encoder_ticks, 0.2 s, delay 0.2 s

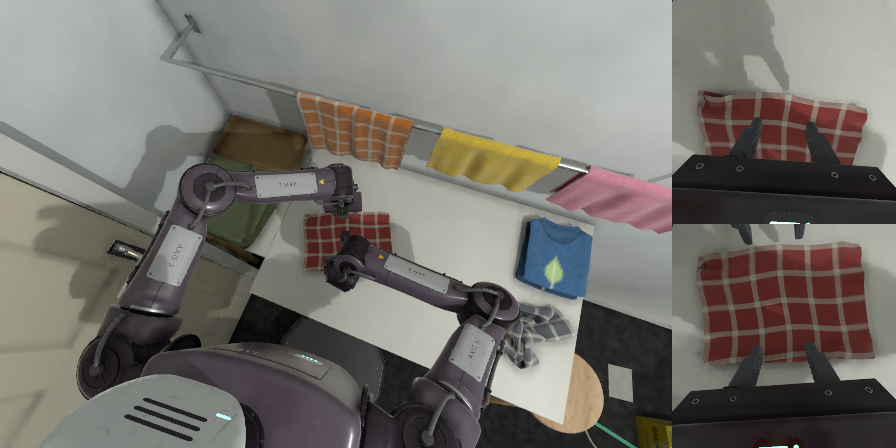R joints 56 29 -86 112 -76 -52 149, 393 -29 78, 36 9 -93, 25 -97 0, 55. L joints 93 0 -127 68 -56 12 -4, 544 11 76, 7 2 -100, 25 -97 0, 55. Torso joints 799. Base. Camera 218 -125 988, 29 16 -94, 24 -97 -9
2685,2373,1070,3324,1178,1457,3745,55,3111,2044,602,2818,1415,2186,2007,55,799,0,0,2048

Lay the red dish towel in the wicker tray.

2692,2371,1075,3332,1161,1464,3761,55,3121,2046,603,2826,1412,2190,2012,55,780,0,0,2048
